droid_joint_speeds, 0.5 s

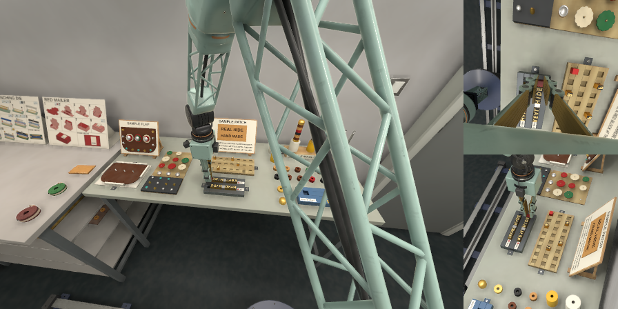R joints -35 34 114 0 33 -55, 594 396 53, 0 0 -100, 100 0 0, 15. Torso joints 21. Camera 64 219 660, 76 8 -65, 11 -99 0

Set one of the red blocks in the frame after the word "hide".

[0.00, 0.04, 0.01, 0.00, -0.05, 0.00, 0.96, -0.001]
